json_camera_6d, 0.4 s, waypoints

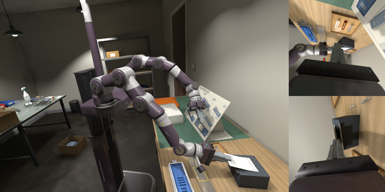R 384 292 633, 97 20 -12, -15 92 37, 0. L 346 153 824, 13 93 -35, 99 -13 3, 0. Base. Camera 618, -11 -94 -32
{"right": {"position": [0.384, 0.292, 0.633], "rotation": [-0.180, 0.338, -0.924, -0.149, 0.919, 0.366], "gripper": 0.000}, "left": {"position": [0.346, 0.153, 0.824], "rotation": [0.014, 0.353, 0.936, 0.991, -0.130, 0.034], "gripper": 0.000}, "base": [0.000, 0.000, 0.000]}

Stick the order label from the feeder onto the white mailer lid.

{"right": {"position": [0.348, 0.235, 0.642], "rotation": [-0.221, 0.342, -0.913, -0.147, 0.914, 0.377], "gripper": 0.000}, "left": {"position": [0.344, 0.152, 0.824], "rotation": [0.015, 0.354, 0.935, 0.991, -0.132, 0.034], "gripper": 0.000}, "base": [0.000, 0.000, 0.000]}
